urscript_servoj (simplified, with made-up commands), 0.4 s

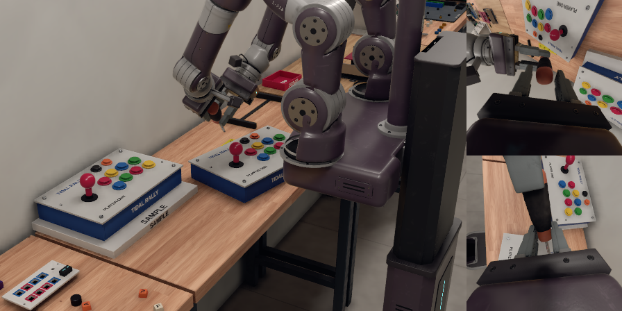R joints -3 8 48 105 96 40 -4, 418 -25 217, 28 66 -70, 93 0 37, 29. L joints 2 -4 51 107 83 47 -83, 396 37 271, 24 -72 -65, 27 69 -67, 46. Torso joints 837. Base. Camera -421 1322 893, 45 -77 -44, -86 -50 -1
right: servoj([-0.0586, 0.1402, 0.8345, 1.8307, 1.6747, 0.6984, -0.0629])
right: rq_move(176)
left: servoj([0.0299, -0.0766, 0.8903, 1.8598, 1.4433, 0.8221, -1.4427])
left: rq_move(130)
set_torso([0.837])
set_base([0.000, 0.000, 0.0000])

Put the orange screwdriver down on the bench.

right: servoj([0.0170, 0.1553, 0.7915, 1.8769, 1.5606, 0.6461, 0.0124])
right: rq_move(255)
left: servoj([0.1874, -0.1512, 0.7531, 1.9598, 1.1252, 0.8463, -1.2851])
set_base([0.000, 0.000, -0.0001])
